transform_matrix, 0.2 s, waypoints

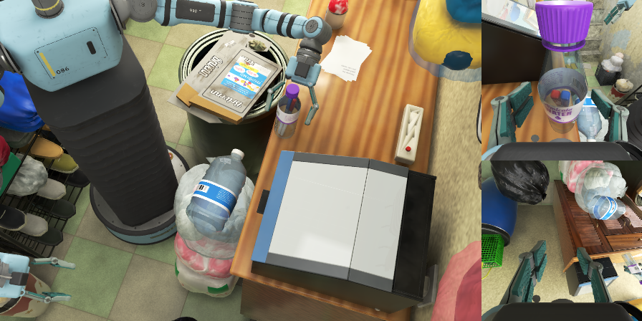R 594 -237 84, 29 60 -74, -78 60 18, 55. L 469 429 97, 56 -68 -47, -77 -64 0, 100. Camera 938 17 1100, -37 21 -90, 48 88 1
right matrix: -0.554 -0.781 0.288 0.594 -0.529 0.597 0.603 -0.237 -0.643 0.182 -0.744 0.084; gripper: 0.055
left matrix: 0.303 -0.769 0.563 0.469 -0.360 -0.639 -0.679 0.429 0.882 0.004 -0.471 0.097; gripper: 0.100

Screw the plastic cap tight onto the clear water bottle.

left matrix: 0.303 -0.769 0.563 0.464 -0.360 -0.639 -0.680 0.435 0.882 0.004 -0.470 0.109
